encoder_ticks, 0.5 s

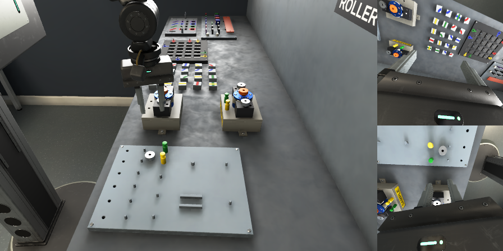R joints 111 17 -120 108 -61 12 79, 494 -139 115, 0 0 -100, -98 -18 0, 36. L joints 132 15 -130 76 -75 46 143, 590 230 332, 0 0 -100, 0 100 0, 110. Torso joints 759. Base. Camera 573 -645 449, 2 79 -62, 100 -3 -2
3315,2238,682,3280,1350,2186,2947,36,3553,2218,564,2918,1199,2567,3674,110,759,0,0,2048

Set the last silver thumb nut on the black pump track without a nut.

3309,2324,602,3330,1400,2132,2224,36,3552,2217,563,2917,1200,2566,3674,110,759,0,0,2048
